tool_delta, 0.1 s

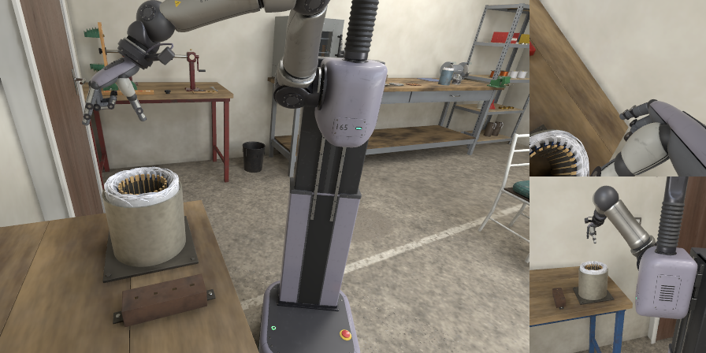R -285 172 583, 0 100 0, -88 0 -47, 62, tips 12 -11 103, 13 90 104, 6 37 62, -9 34 56. Base. Camera 498, 2 43 90, 100 -6 0

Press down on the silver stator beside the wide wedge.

R501500493500500500499t500500500i500499500m500500500r500500500 B500500500
